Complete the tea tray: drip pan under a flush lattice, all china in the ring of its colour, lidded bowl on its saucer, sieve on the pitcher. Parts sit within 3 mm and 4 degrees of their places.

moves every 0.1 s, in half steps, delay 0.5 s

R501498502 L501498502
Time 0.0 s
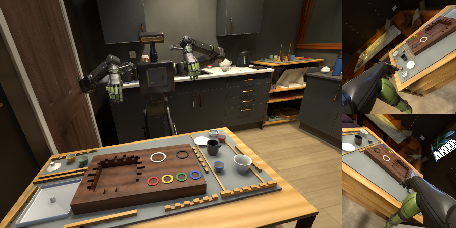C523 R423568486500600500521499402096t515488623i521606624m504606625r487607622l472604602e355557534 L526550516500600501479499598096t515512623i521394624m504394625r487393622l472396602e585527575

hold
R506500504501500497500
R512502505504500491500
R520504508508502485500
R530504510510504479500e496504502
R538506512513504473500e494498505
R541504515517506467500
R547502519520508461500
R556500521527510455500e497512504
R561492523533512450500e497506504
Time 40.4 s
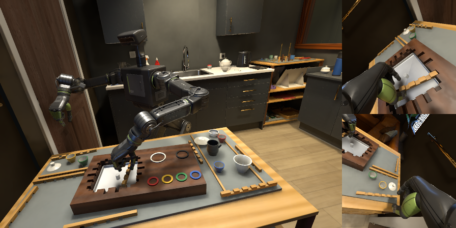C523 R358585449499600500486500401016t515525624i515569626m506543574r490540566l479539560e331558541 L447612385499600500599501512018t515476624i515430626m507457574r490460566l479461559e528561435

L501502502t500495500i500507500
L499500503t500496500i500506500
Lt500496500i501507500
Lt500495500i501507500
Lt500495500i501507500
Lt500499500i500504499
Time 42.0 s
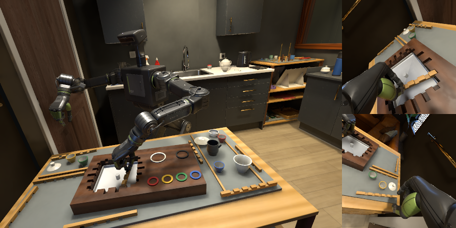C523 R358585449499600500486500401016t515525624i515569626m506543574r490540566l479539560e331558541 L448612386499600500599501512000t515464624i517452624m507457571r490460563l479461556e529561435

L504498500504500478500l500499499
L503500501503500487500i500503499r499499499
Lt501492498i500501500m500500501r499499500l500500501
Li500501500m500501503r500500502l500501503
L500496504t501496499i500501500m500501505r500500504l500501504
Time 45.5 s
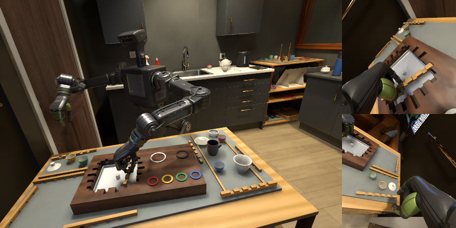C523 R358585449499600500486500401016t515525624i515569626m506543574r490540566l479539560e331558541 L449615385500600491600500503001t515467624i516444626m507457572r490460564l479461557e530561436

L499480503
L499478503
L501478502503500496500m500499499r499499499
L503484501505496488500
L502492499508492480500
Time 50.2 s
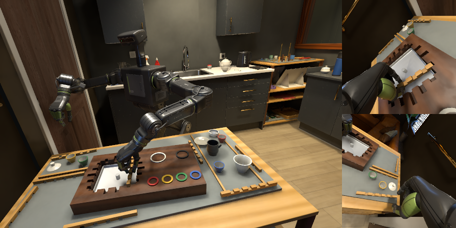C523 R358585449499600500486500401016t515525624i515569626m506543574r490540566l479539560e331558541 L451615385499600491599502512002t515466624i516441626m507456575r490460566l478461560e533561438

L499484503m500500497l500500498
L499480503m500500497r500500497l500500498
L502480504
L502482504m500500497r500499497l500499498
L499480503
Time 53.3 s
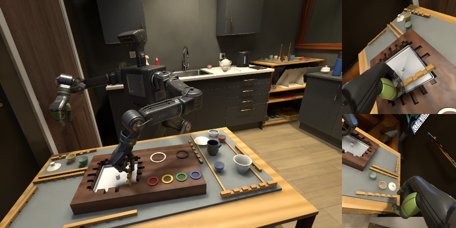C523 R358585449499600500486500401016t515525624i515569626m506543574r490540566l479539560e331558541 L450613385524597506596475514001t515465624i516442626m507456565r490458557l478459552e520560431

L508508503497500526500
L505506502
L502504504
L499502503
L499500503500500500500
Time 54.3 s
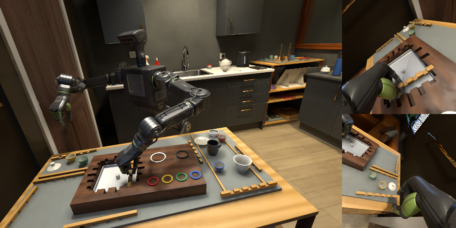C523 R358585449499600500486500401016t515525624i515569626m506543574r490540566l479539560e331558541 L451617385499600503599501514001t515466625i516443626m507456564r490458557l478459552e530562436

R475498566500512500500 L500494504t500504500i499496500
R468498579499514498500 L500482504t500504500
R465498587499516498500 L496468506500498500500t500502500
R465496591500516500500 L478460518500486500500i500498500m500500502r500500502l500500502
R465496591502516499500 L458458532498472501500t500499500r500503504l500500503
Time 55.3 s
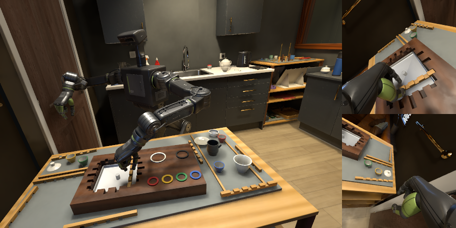C523 R349585471500600499472499404016t515525624i515569626m506543574r490540566l479539560e325559564 L450612386498600504599501516008t515470625i515439626m507456565r490458557l478459552e531561436

R489498532 L415494563500444500500m500500502
R495498516500502500500 L417498562500444500500m500500502
L416500560498444501500
L415502563498444501500e353508489
Re499494503 L418506564500444500500
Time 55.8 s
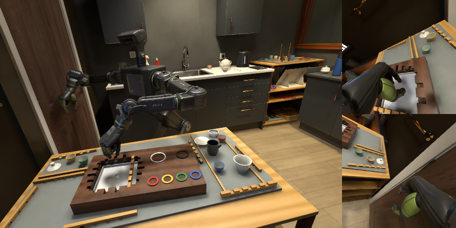C523 R339585495500600499456499410016t515525624i515569626m506543574r490540566l479539560e326557588 L429605402499600502581500559007t515469625i516437626m506456571r490460564l478460558e524559432

L420510563499446498500
L420514563501446497500
L420522563502448499500e362498547
L422530559500450500500e373476555
L432536552500456500500e387472559
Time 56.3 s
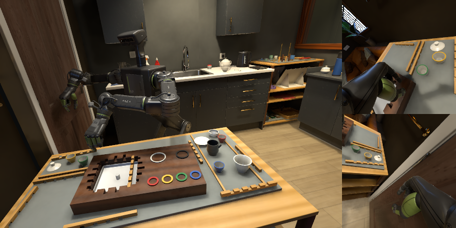C523 R337585499500600500454500411016t515525624i515569626m506543574r490540566l479539560e328557593 L405605419498600501540500592007t515469625i516437626m506456574r490460565l479461559e491562425

L447542542500464500500e413488558
L470538524500478500500e446496540
L488530511501490502500e477504521
L499514503e492502506
Le496500502
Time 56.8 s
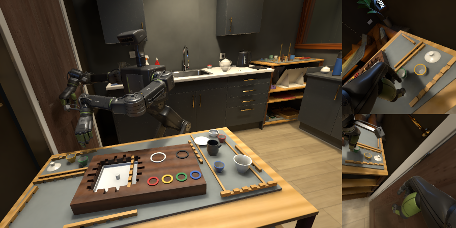C523 R337584500500600499454500411016t515525624i515569626m506543574r490540566l479539560e328555593 L382611435500600500490500599007t515469625i516437626m506456574r490460565l479461559e452563435

L503498501
hold
hold
hold
R504498498 L504498498
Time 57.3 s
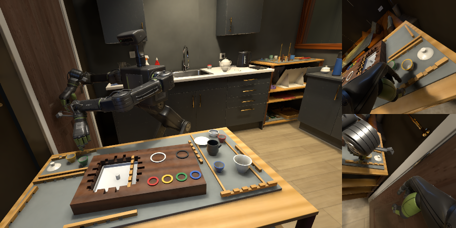C523 R337585500500600500454500411016t515525624i515569626m506543574r490540566l479539560e327556593 L373620441500600501471499596007t515469625i516437626m506456574r490460565l479461559e439561444

L504498496
hold
hold
hold
L503510501t500504500i499496500
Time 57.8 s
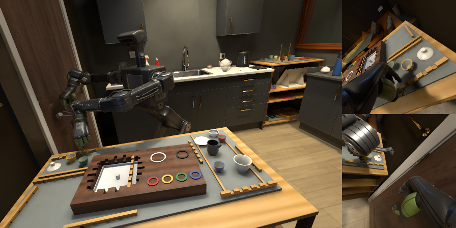C523 R337585500500600500454500411016t515525624i515569626m506543574r490540566l479539560e328556593 L373620441500600501472499596007t515469625i516437626m506456574r490460565l479461559e439561444

L505522502499500498500
L504524500
L503520501
L503512501
R504498500
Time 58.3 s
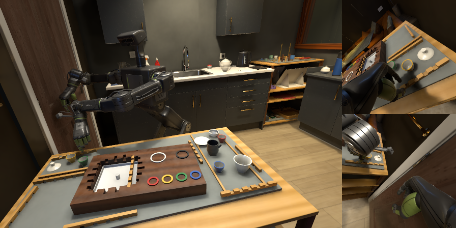C523 R337585499500600500454500411016t515525624i515569626m506543574r490540566l479539560e327556593 L374620441500600501472499596007t515469625i516437626m506456574r490460565l479461559e439561444

hold
hold
R503498501 Lt501492500i501507500
L502496499501502502500
Lt500493499i501507499
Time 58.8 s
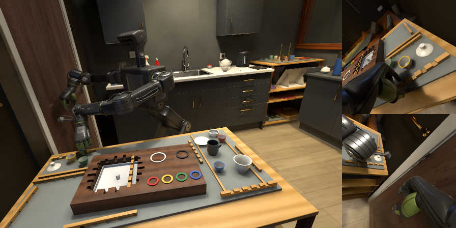C523 R337585499500600500454500411016t515525624i515569626m506543574r490540566l479539560e327556593 L374626441501600500472500596013t515473625i515434626m506456574r490460565l479461559e439565444

Lt500493499i501507499
Li501506500
Lt500496499i500504499
Lt501492497i501508496m500500497r500499498l500500498
Lt501489496i502512495r500500497
Li502511496m500500497l501500497
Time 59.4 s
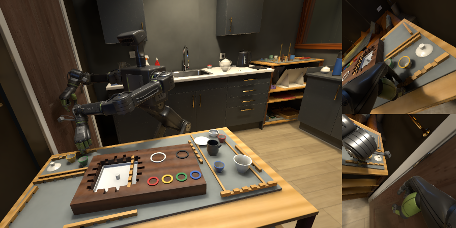C523 R337585499500600500454500411016t515525624i515569626m506543574r490540566l479539560e327556593 L374626441500600501472499596003t515466625i516440626m506456574r490460565l479461559e440564444

L503496501t501488496m500500497r500500497
L503484501i502511496m500500497r500500497l501499498
L505468497m500500497l500499498
L515450486501508502500t501489497m500500497r500500497l500500498
L525438474504520503500m500500497l500500498
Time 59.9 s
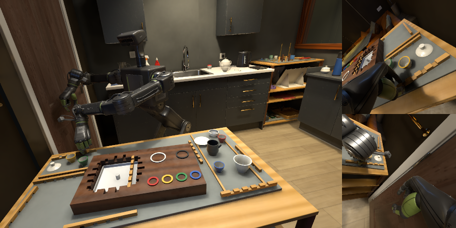C523 R337585499500600500454500411016t515525624i515569626m506543574r490540566l479539560e327556593 L374626441500600501472499596001t515465624i516442625m506456573r490460564l478461558e440564444

L542440454504534503500
Re501500502 L554450439505544502500m500500497r499499498l500499498e597458440
L561460431508550503500
L562468428508554503500
L564476427509554500500m500499498r500499499l500499499
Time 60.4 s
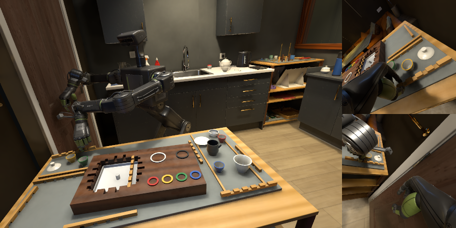C523 R337585499500600499454500411016t515525624i515569626m506543574r490540566l479539560e327556593 L375620440500600501475499597000t515464624i516442625m506456568r491460560l479460554e442561442

L565478425509554500500
L565482425508556498500
Re499502498 L566486426508556498500t502489496r500498499e592494496
L565490425508556498500
L565492425507556496500
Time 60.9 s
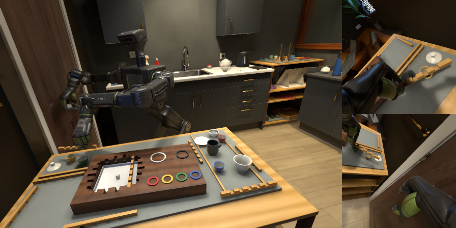C523 R337585499500600500454500411016t515525624i515569626m506543574r490540566l479539560e328556593 L389607424499600507516493598000t515464624i516442625m507456564r490459557l478459552e469552427

L565496425506558495500
L563500426504558496500
L562504428504558496500
L561508431504556494500
L555516436503550492500
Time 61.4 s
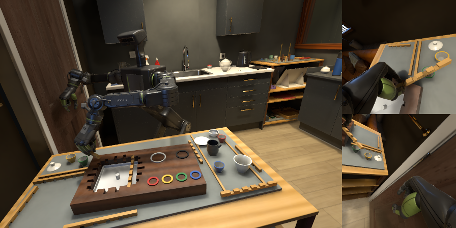C523 R337585499500600500454500411016t515525624i515569626m506543574r490540566l479539560e328556593 L407603403506599515563485576001t515464624i516442625m507455563r490457556l478458551e496551425

L545522448501542493500
L530524467500528496500
L517520485499516498500
L507510496
hold
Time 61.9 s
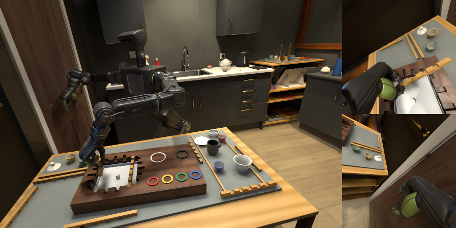C523 R338585499500600500454500411016t515525624i515569626m506543574r490540566l479539560e328556593 L425604382518598513592479532001t515464624i516442625m507455563r490457556l478458551e500555425

R501498502
hold
hold
hold
hold
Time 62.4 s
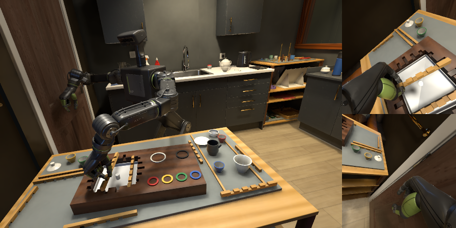C523 R338585499500600500454500411016t515525624i515569626m506543574r490540566l479539560e328556593 L432609374523597509597476510001t516464624i516442625m507455563r490457556l478458551e494557425

hold
L499496503
L499498503502500499500
L501498502
hold
L502500504500498500500
L502504504501496502500
L502506504503492501500
L501506502503492501500
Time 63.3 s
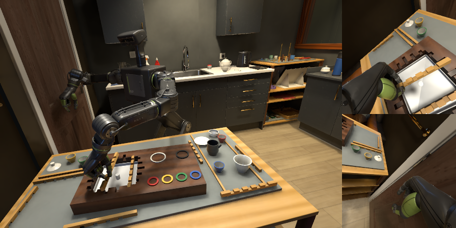C523 R337585499500600500454500411016t515525624i515569626m506543574r490540566l479539560e328556593 L432609374524597510596476510001t516464624i516442625m507455563r490457556l478458551e493557425

L501506502501494502500
L501506502501498502500
L502506504t503488497
L501506506503500501500
L500504504504500500500
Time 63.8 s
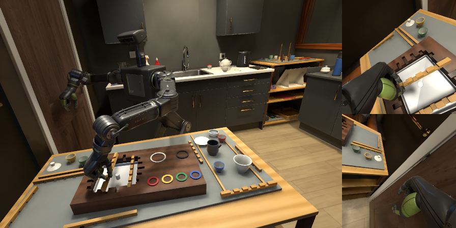C523 R338585499500600500454500411016t515525624i515569626m506543574r490540566l479539560e328556593 L432611374523597512596476513001t516464624i516442625m507455563r490457556l478458551e494558425

L496502502
L496502502499500507500e504498498
L504502503497500521500
L508504503497500530500
L511508504497500533500
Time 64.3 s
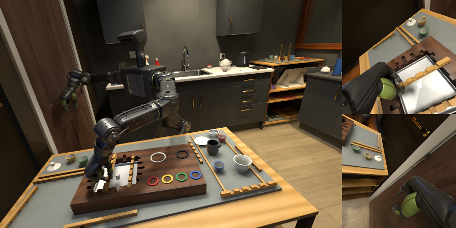C523 R337585499500600500454500411016t515525624i515569626m506543574r490540566l479539560e328556593 L431613375522597514596476515001t516464624i517442625m507455563r490457556l478458551e494559425

L510508502497500529500
L507506501
L504506503
hold
hold
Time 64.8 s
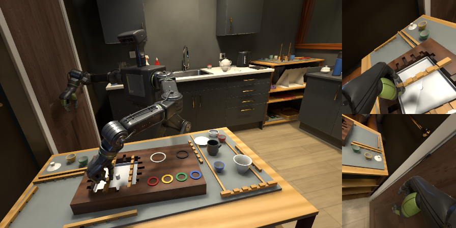C523 R338585499500600500454500411016t515525624i515569626m506543574r490540566l479539560e328556593 L431614375509599514598489515001t516465625i517443625m507455563r490457556l478458551e500561426

hold
L501496502498500501500t501492497i500506498
Lt500499500i500501500
L501496502t500502500i500499500
L501494502t500504500i500497500
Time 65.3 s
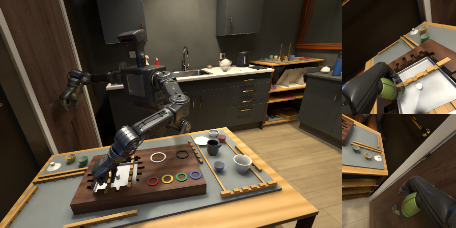C523 R337585499500600500454500411016t515525624i515569626m506543574r490540566l479539560e328556593 L432617375496599512599502515001t516465625i517443625m507455563r490457556l478458551e506565427

L501482502t501509500i500492500m500500502r500501501l500501501
L505468502500498500500t500511500i499488500r500501502l500500503
L525462501500490500500t499507500i499492500m500501507r500502506l500501504
L550464497500482500500m500500506r500501504l501503504
L576468495498474501500m500500506r500501506l501502505
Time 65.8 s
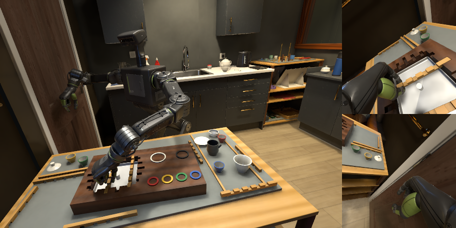C523 R338585499500600500454500411016t515525624i515569626m506543574r490540566l479539560e328556593 L432616375496599511599502515003t516466625i516441626m507455563r490457556l478458551e506565427

L593474493497468499500m500500502r500501505
L602482493497464499500m500500502
L602484493497464499500m500500502l500500502
L602488493499464498500r500500501
L602490493499462498500
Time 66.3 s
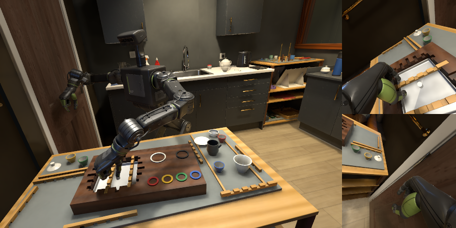C523 R337585499500600500454500411016t515525624i515569626m506543574r490540566l479539560e328556593 L438609374496599511598502522018t515476625i515430625m507456569r490459561l478460555e513562428

L602492493499462498500m499500501
L602492493496464497500
L602496493496464497500m500501501
L602496493499464498500m500501501
L602498493499464498500
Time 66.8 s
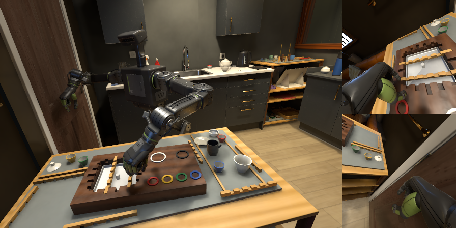C523 R338585499500600500454500411016t515525624i515569626m506543574r490540566l479539560e328556593 L465605372493600507585502552018t515476625i515430625m507456572r490460566l478461560e536557439

L602500493498462496500
L602502493500462496500
Re502500499 L600504494500464496500e522496531
L599506492498464496500
L601506492499464498500
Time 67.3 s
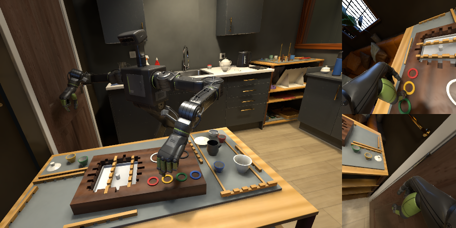C523 R338585499500600500454500411016t515525624i515569626m506543574r490540566l479539560e327556593 L493604370493600503561502579018t515476625i515430625m506456574r490460566l478461560e550553452

L601510492501464497500
L599514492500462496500
L595518492498464496500
L593524493500466496500
L584532493500468496500
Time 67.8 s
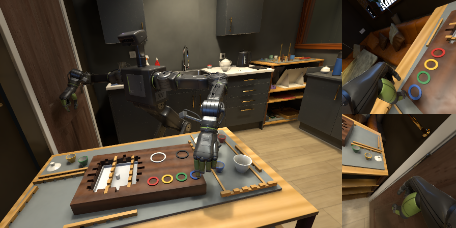C523 R338585499500600500454500411016t515525624i515569626m506543574r490540566l479539560e327556593 L522606368495600500530501596018t515476625i515430625m506457574r490460566l478461560e557550461

L567536495501474497500
L541534497499484498500
L517526498499494498500
L505514502499498498500
L501502502
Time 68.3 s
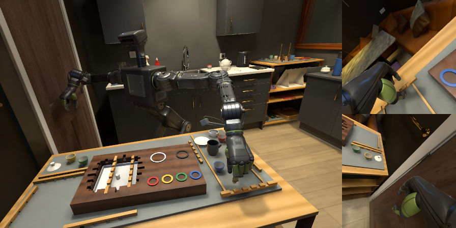C523 R338585499500600500454499411016t515525624i515569626m506543574r490540566l479539560e327556593 L550611365497600500495500600018t515476625i515430625m506457574r490460566l478461560e559548464

hold
hold
hold
hold
hold
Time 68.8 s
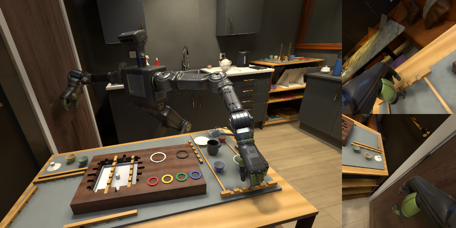C523 R338585499500600500454500411016t515525624i515569626m506543574r490540566l479539560e327556593 L560619364498600499481500598018t515476625i515430625m506457574r490460566l478461560e557549461

L496496500
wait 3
L498510501t500493500i500505500
L498520501502500499500
L496522502t500494500i500505500
L496518502t500494500i500505500
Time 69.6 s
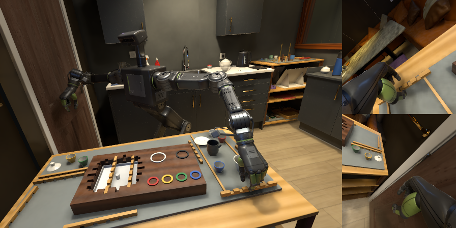C523 R338585499500600500454500411016t515525624i515569626m506543574r490540566l479539560e327556593 L560619364499600499481501598018t515476625i515430625m506457574r490460566l478461560e557549461

L499508503t500495500i500505500
L501500502t500494500i500506500
Lt500494500i501506500
Lt500494500i501506500
Lt500496498i500504498l500500499
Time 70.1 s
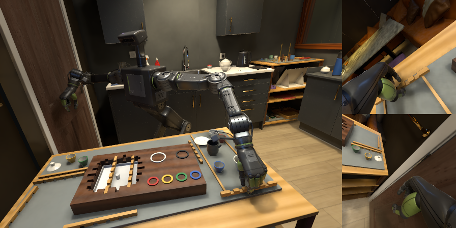C523 R338585499500600500454500411016t515525624i515569626m506543574r490540566l479539560e327556593 L559624364499600500482500598008t515470625i515435626m506457574r490460566l478461560e556550460

Lt501492497i501508497m500500497r500500497l501500497
hold
L498496501t501490497i502509498m500500497r500500497
L498482501m500500497r500500497l500500498
L496464502
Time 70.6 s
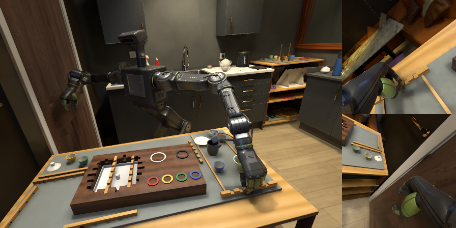C523 R338585499500600500454500411016t515525624i515569626m506543574r490540566l479539560e327556593 L560624364499600500481500598000t515464626i516440627m506457574r490460566l478461560e556550460

L485444505500506500500i501509497m500500497r500500497l500500498
L469432509503512501500m500500497r500500497l501499498
L445432512504520500500e511498517
L423442516504530500500m500500497r500499498l500499498
L412454520504534500500
